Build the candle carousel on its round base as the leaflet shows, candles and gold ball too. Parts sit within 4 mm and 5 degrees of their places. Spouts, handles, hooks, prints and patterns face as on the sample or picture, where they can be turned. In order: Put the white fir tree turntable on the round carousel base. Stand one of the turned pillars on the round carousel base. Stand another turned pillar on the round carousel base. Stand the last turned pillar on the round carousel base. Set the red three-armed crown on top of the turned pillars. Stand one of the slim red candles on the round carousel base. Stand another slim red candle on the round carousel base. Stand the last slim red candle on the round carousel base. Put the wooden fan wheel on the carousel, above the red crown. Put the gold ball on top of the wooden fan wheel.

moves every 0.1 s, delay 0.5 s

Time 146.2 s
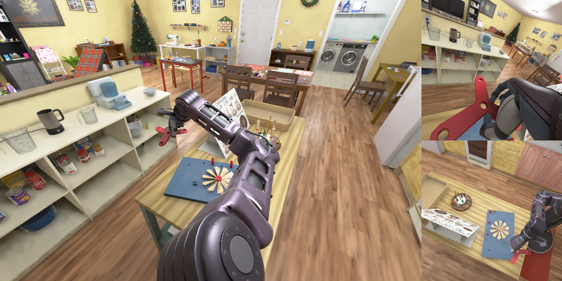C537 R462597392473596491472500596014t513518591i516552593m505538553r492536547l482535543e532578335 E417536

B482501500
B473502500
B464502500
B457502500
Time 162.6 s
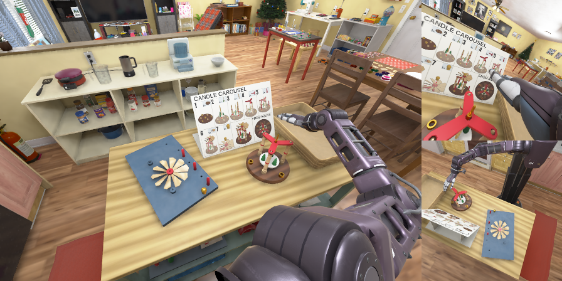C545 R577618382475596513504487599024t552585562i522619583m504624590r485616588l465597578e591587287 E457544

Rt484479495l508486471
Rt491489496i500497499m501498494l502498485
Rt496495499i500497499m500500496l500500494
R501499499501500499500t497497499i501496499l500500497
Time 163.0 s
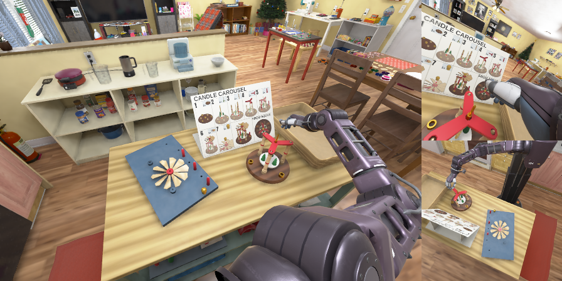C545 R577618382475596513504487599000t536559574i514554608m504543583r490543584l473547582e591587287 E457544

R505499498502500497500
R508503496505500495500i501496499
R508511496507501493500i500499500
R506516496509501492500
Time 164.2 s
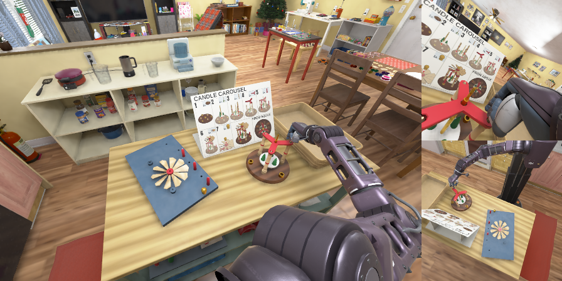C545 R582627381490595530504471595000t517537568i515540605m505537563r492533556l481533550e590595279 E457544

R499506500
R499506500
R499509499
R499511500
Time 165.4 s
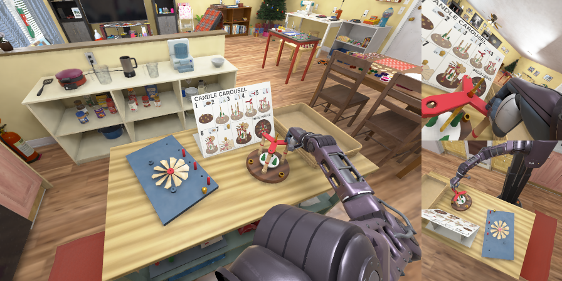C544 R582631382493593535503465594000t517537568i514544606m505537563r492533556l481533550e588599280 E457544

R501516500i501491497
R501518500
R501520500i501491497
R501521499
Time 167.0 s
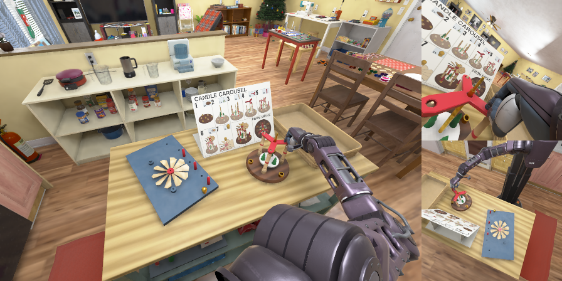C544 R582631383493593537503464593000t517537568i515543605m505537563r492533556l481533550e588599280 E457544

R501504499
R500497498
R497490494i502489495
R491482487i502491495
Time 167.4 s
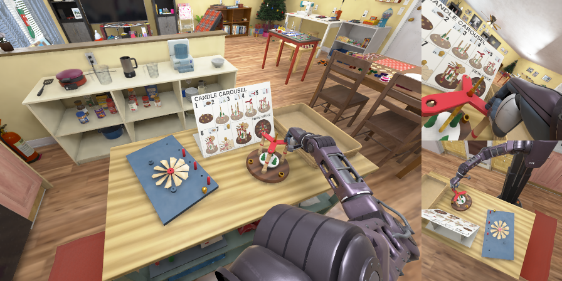C544 R582631383493593536503464593000t517537568i514542605m505537563r492533556l481533550e588599280 E457544

R482482481i500502501
R471490476i499506503
R467499479
R469506486i499505502
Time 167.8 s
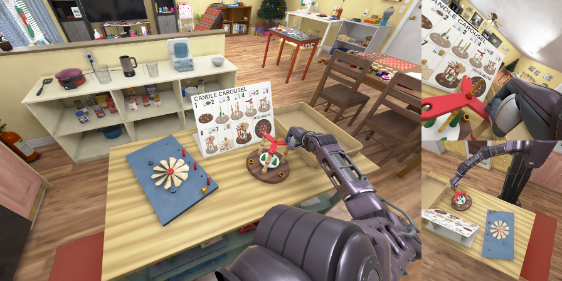C545 R582630381493594533504467594000t517537568i516533601m505537563r492533556l481533550e589597277 E457544

R476509494i499505502
R482509498
R487507500
R491505500
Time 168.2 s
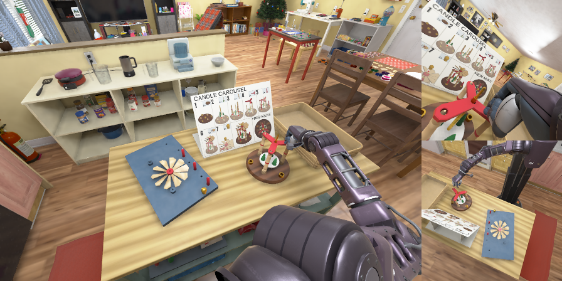C545 R575625374493594533504467594000t517537568i516534602m505537563r492533556l481533550e588601271 E457544

R494504500
R496505500
R498506500
R499507499
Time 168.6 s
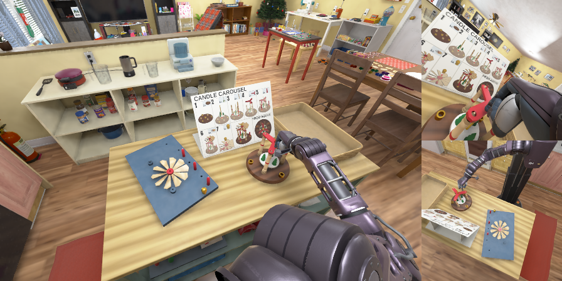C545 R566628371493594533504467594000t517537568i515540605m505537563r492533556l481533550e584605270 E457544

R499507499
R499510499
R499512500
R500513500i500498499
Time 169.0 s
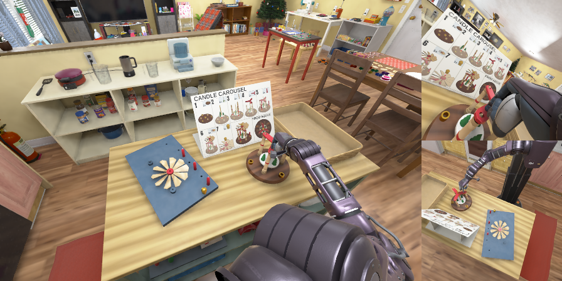C545 R564630371493594533504467594000t517537568i515540605m505537563r492533556l481533550e583606270 E457544

R500514501
R500515501i500497499
Ri500499500
Ri500499500
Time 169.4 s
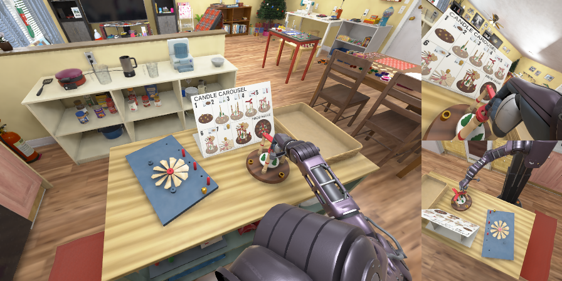C544 R564631372493594534503466594000t517537568i514542605m505537563r492533556l481533550e583607271 E457544

R501514501i501496499
hold
Ri501495498
hold
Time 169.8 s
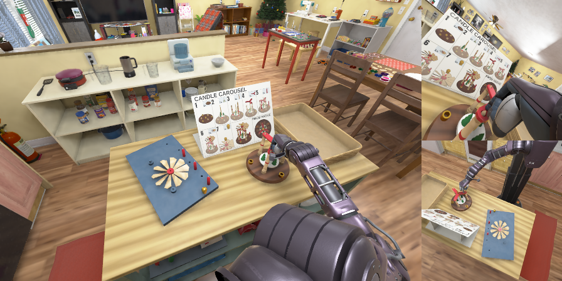C544 R564631372493593535503465594000t517537568i514542605m505537563r492533556l481533550e583608271 E457544

R500511500
R500508500
R500504500i501492497
R500498500
R498491501
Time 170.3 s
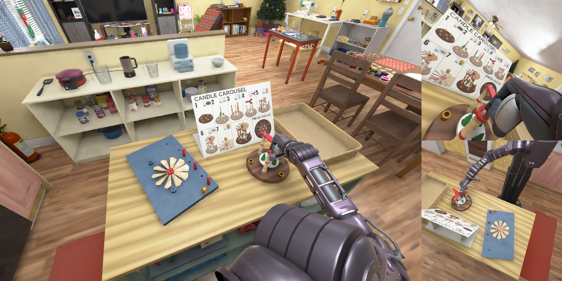C544 R565631373493593535503465594000t517537568i514542605m505537563r492533556l481533550e583608272 E457544

R495484503499501500500
R488481510500502500500i499503501
R484483519500504500500i499505502
R487491532500506500500
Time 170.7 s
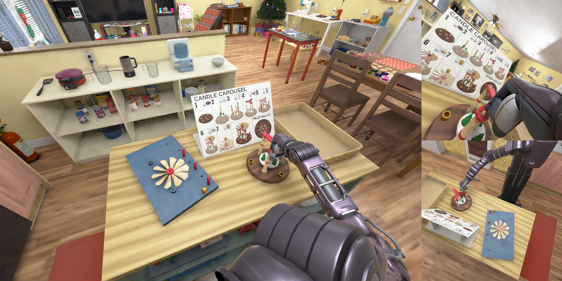C545 R564631372493594534503467594000t517537568i514540604m505537563r492533556l481533550e583607271 E457544

R495498540500507500500
R504505536500506500500i500501501
R510509526500505500500
R511510514
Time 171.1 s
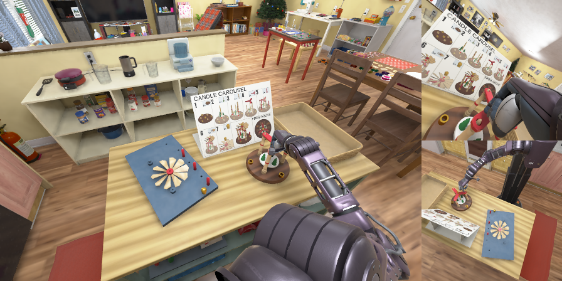C545 R562625374493594533505467594000t517537568i515536603m505537563r492533556l481533550e582606276 E457544

R508509507501502499500
R505508504501502499500
R503507502
R501506501
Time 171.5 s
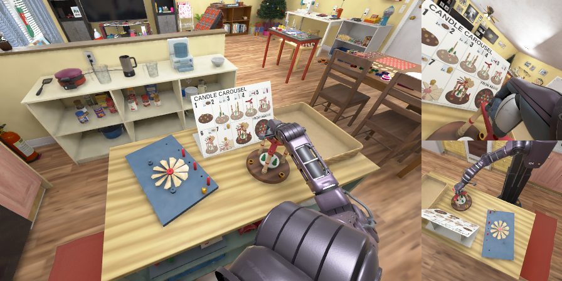C545 R561625388496594533514468594000t517537568i515540605m505537563r492533556l481533550e578605288 E457544

R500506500
R499505499
R499505499
R499506499
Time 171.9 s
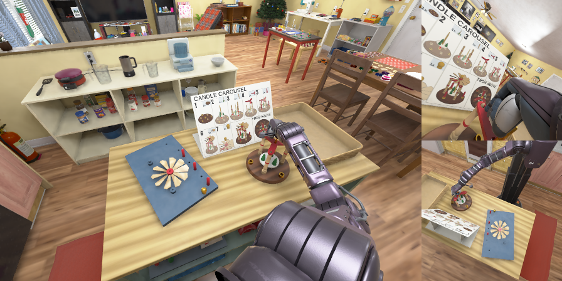C545 R565629392497594533516467593000t517537568i515539604m505537563r492533556l481533550e576606290 E457544

R499508499
R499510500i499502501
R499512500i499502501
R499513500
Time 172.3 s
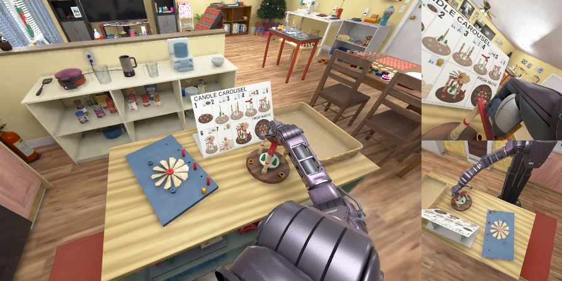C545 R565631392497594534516467593000t517537568i515539604m505537563r492533556l481533550e576607290 E457544

R500514501
hold
Ri499502501
hold
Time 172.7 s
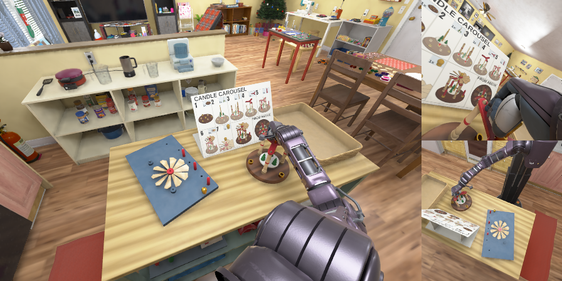C544 R565631393497594535516466593000t517537568i514540605m505537563r492533556l481533550e576607291 E457544

Ri500501500
hold
R500515501
R500517500i500499500e500500499
R500519500
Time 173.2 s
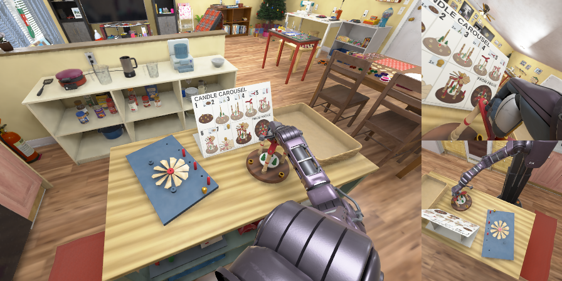C544 R565631393498593536516465592000t517537568i514541605m505537563r492533556l481533550e576607291 E457544

R500521500i500498500
R500522501i500499500
hold
hold
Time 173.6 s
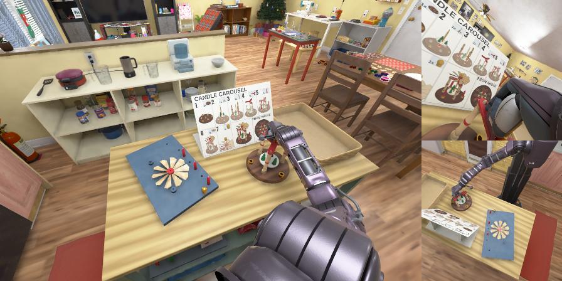C544 R565632393498593536516465592000t517537568i514541605m505537563r492533556l481533550e576607291 E457544

Ri500499500
hold
hold
R501518502
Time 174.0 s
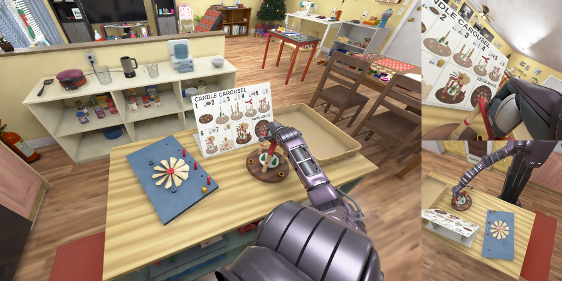C544 R565632394498593537516464592000t517537568i514542605m505537563r492533556l481533550e576607292 E457544

R501515502
R501509502i500498499
R501504501
R501495500i500498499
R501486499498501500500i499500500
R506475495500503500500i500499500
R512472489500504500500i500500501
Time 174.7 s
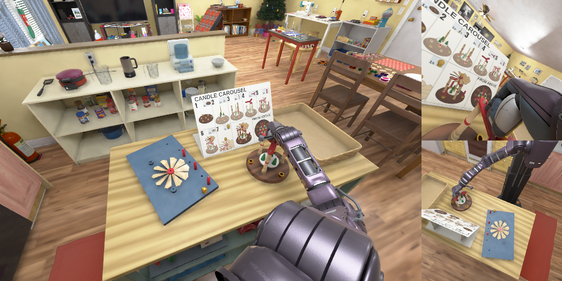C544 R565632393498593535516465592000t517537568i514541605m505537563r492533556l481533550e576607291 E457544

R526482482500506500500
R536495477500507500500
R535508479500507500500
R525514484500505500500
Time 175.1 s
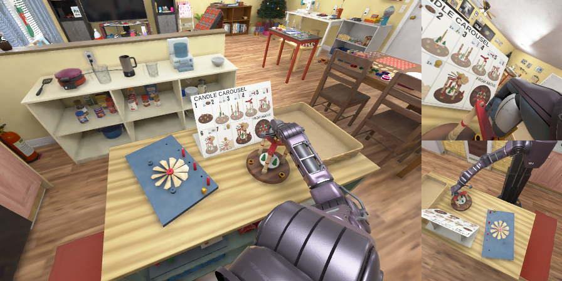C545 R566627391498594533518467593000t517537568i514540605m505537563r492533556l481533550e577605289 E457544

R515516490500503500500
R508514494500502499500
R503511497
R500507499500501500500
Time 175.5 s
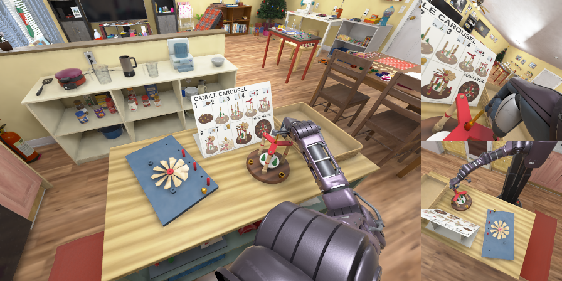C545 R578623384500594534526467591000t517537568i515539604m505537563r492533556l481533550e581605282 E457544

hold
hold
hold
R499501500
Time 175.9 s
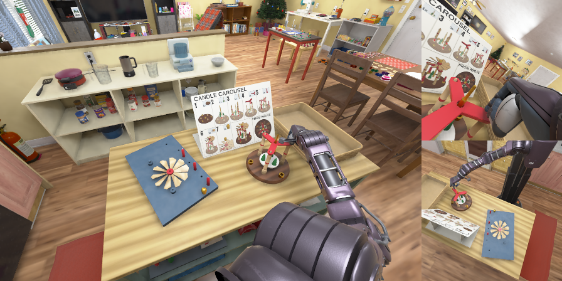C545 R583629381502594534529467590000t517537568i515539604m505537563r492533556l481533550e581607279 E457544

R499504500
R499506499
R499507499
R499509499
R499512499i500502501
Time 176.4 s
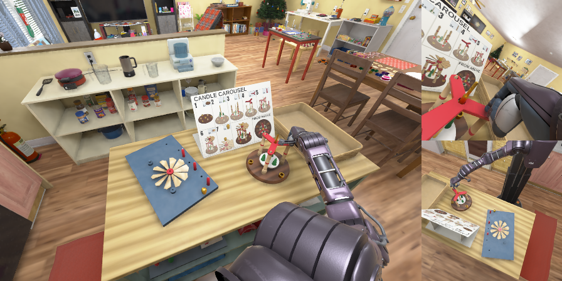C545 R584630381502594534529467590000t517537568i515539604m505537563r492533556l481533550e580607279 E457544

R500516499
R501519500i500501500
R501521501
R501522501i500497499
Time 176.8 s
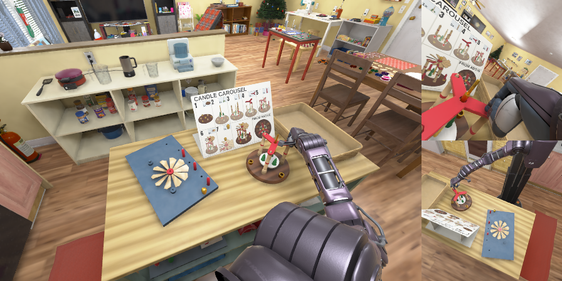C544 R584631381502594535529466590000t517537568i515539604m505537563r492533556l481533550e580608279 E457544

R501522501i501491498
R502523501i501489497
hold
Ri501489497
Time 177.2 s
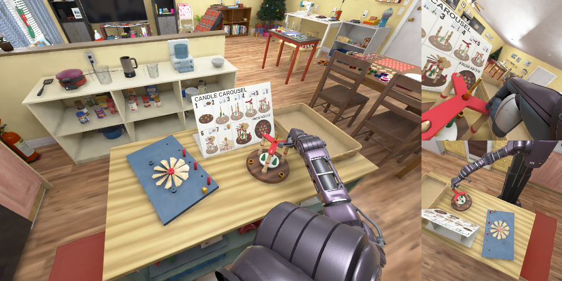C544 R584632382502593536529465589000t517537568i514547607m505537563r492533556l481533550e580609280 E457544

Ri502488496
Ri502487496
Ri502489497
Ri502488496
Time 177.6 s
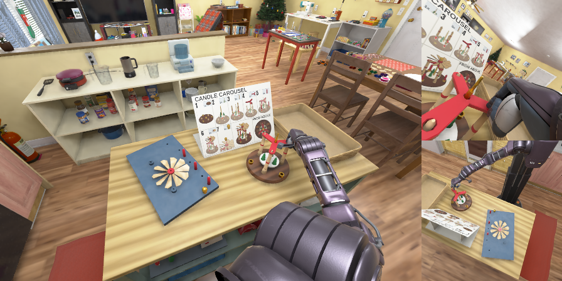C544 R584632383502593538528463589000t517537568i513547606m505537563r492533556l481533550e580609280 E457544

Ri502488496
R502520500i502487496
R502515500i502485495
R502509500i503484494
R501504500i503483494
R500500499i503483493e506495501
R498497498i502484493
R498495498i502488494
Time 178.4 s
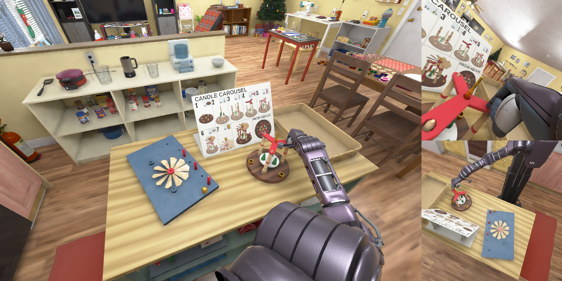C544 R584632382502593537529464589000t517537568i513547606m505537563r492533556l481533550e580609280 E457544

R498493499i501493497
R498494500i499504502
Ri499505502
Ri500503501
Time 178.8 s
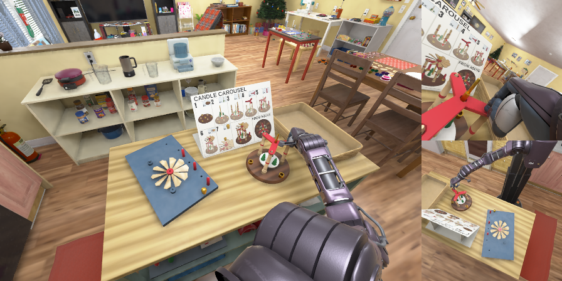C545 R584631381502594534529467590000t517537568i516532601m505537563r492533556l481533550e580607278 E457544

Ri500503501
hold
hold
R495500500500498500500
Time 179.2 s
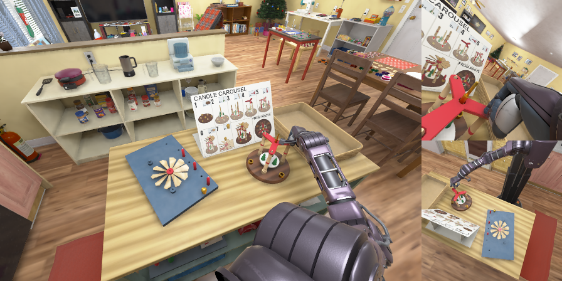C545 R584629380502594534529467590000t517535568i515535603m505537563r492533556l481533550e581607278 E457544

R491501501500495500500
R488502502500493499500
R487503502500492500500
R490504501
R495506500500498500500
R498507500
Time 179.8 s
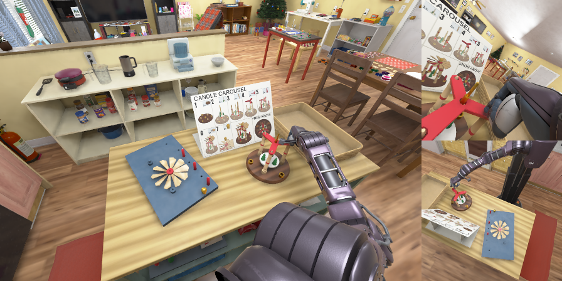C545 R582629381500594534526468591000t517536568i516536603m505537563r492533556l481533550e581606278 E457544

R499508499
R498507498
R498507497i499502501
R498507497i499503501
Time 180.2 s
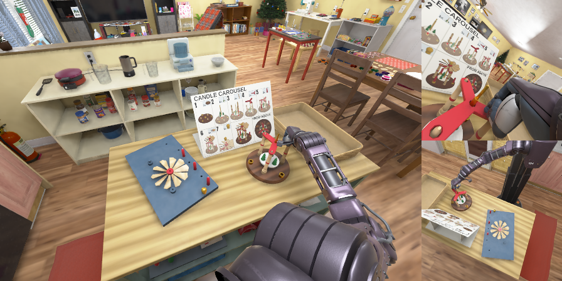C545 R579631381498594534520467592000t517536568i516536603m505537563r492533556l481533550e582606279 E457544

R498507497i499503501
R498507497i499503501
R498507497i499503501
hold
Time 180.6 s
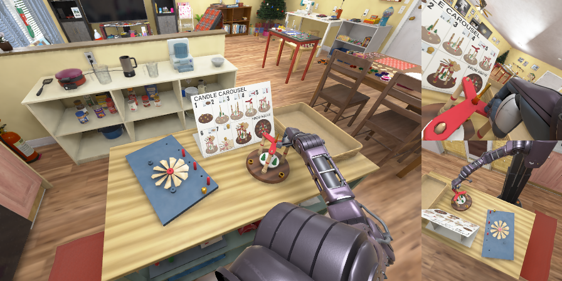C544 R579631381498594535520466592000t517536568i515539604m505537563r492533556l481533550e582606279 E457544

Ri500499500
hold
Ri500497499
hold
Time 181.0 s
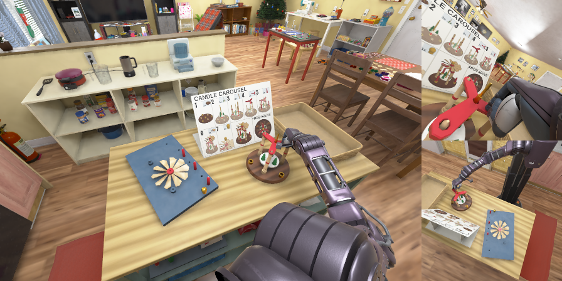C544 R578631380499594535520466592000t517537568i514543605m505537563r492533556l481533550e582607278 E457544

hold
R499507499
R498508498
R498508497
R497508497
R497508497
Ri501493498
R498508499i501491498
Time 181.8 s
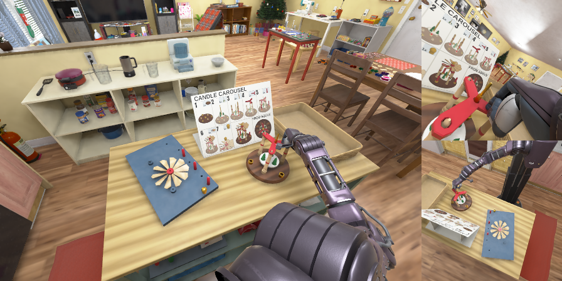C544 R578631380499594535520466592000t517537568i514544606m505537563r492533556l481533550e582607277 E457544

R498508499i501490497
hold
Ri502488496
Ri502487496
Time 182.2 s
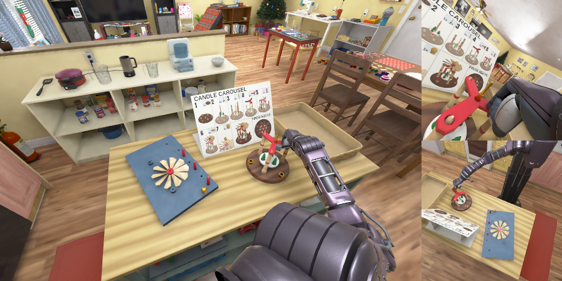C544 R577631379499594535520466592000t517537568i513548607m505537563r492533556l481533550e581608276 E457544

R498506499i502486495
R499504500i502487495
R500500502
R501497505i502487495
R501495508i502491496
R501494511i501497498
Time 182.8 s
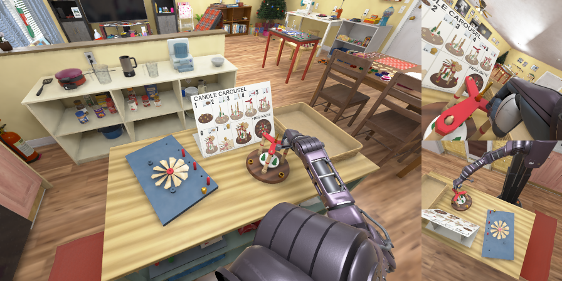C544 R577631379499594535520466592000t517537568i514544606m505537563r492533556l481533550e581608276 E457544

R501497509i500502501
R501501506i499505502
R500503503i499505502
R499504500i499503501
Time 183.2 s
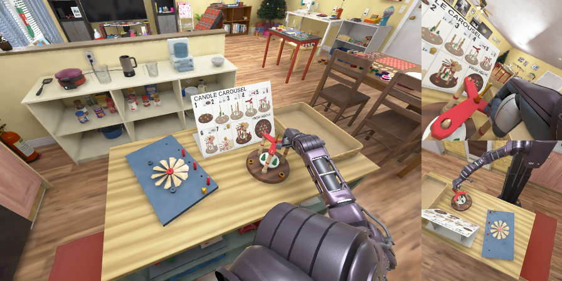C545 R578630381498594533520467592000t517536568i516533602m505537563r492533556l481533550e582606278 E457544

R498505498i499505502
R497507495
R497510494i499502501
R498513495i499501500
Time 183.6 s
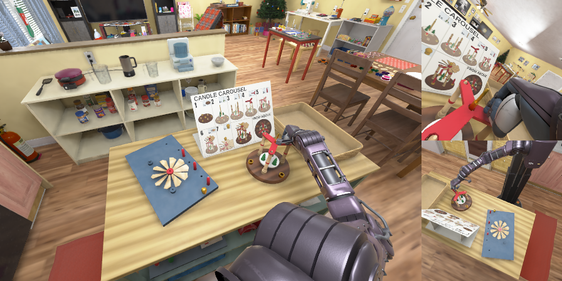C545 R579630383499594533520468592000t517536568i516536603m505537563r492533556l481533550e582605281 E457544

R498515496
R498518496
R499519497i500496499
R499519498i501494498
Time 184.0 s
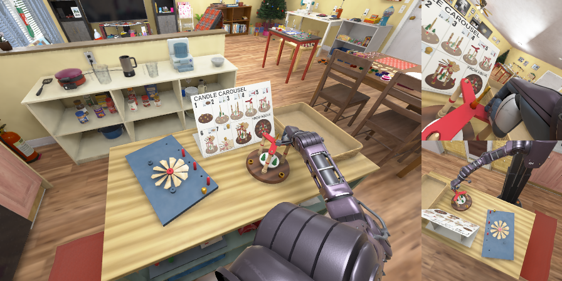C544 R578631383499594535520466592000t517537568i514542605m505537563r492533556l481533550e581606280 E457544

Ri501492498
Ri502489497
R500518501i502488497
Ri502487496
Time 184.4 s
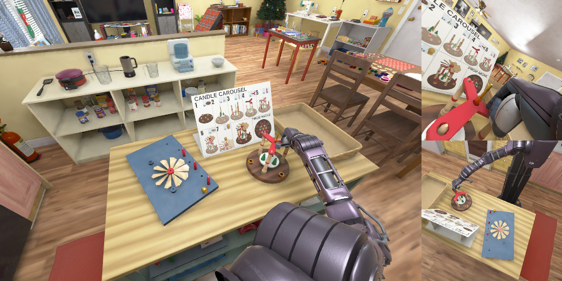C544 R578632382499593537520464591000t517537568i513549607m505537563r492533556l481533550e581608280 E457544

Ri502486496
R500517501495500501500i502485496
R501515502491500503500i503483495
R501511504487499505500
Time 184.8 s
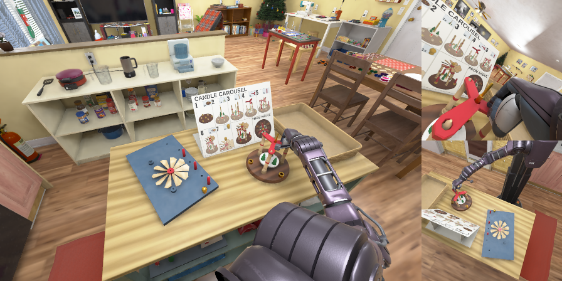C544 R578632382499593537520464591000t517537568i513550607m505537563r492533556l481533550e581608279 E457544

R501509504485499505500i503484495
R500508503485499506500i503483494
R500507502486500506500i502484494
R500506503487500506500i502488494
R500505503487500505500
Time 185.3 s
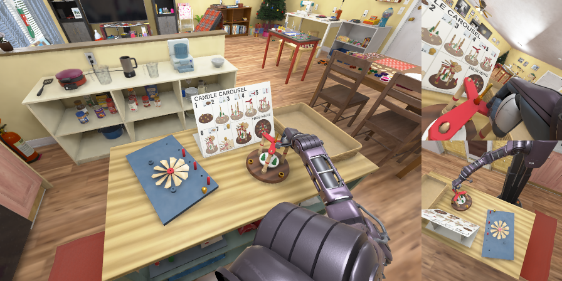C544 R578631383496595531520470593000t517537568i514546606m505537563r492533556l481533550e582605282 E457544

R500505503488500505500
R499505500492500503500i501495497
R498506497i501497498
R497508495i500498499
